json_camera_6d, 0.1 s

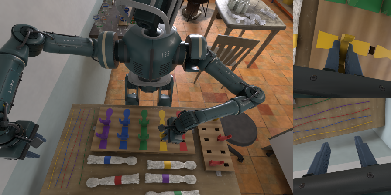R -395 184 529, -2 56 83, -2 83 -56, 46. L 91 197 728, -36 52 78, 2 -83 56, 11. Base. Camera 771, 2 -56 -83
{"right": {"position": [-0.395, 0.184, 0.529], "rotation": [1.000, 0.030, 0.007, -0.021, 0.831, -0.556], "gripper": 0.046}, "left": {"position": [0.091, 0.197, 0.728], "rotation": [-0.934, -0.215, -0.284, 0.021, -0.828, 0.560], "gripper": 0.011}, "base": [0.000, 0.000, 0.000]}

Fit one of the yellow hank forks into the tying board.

{"right": {"position": [-0.395, 0.184, 0.529], "rotation": [1.000, 0.030, 0.007, -0.021, 0.831, -0.556], "gripper": 0.046}, "left": {"position": [0.089, 0.197, 0.727], "rotation": [-0.934, -0.216, -0.286, 0.020, -0.827, 0.561], "gripper": 0.000}, "base": [0.000, 0.000, 0.000]}
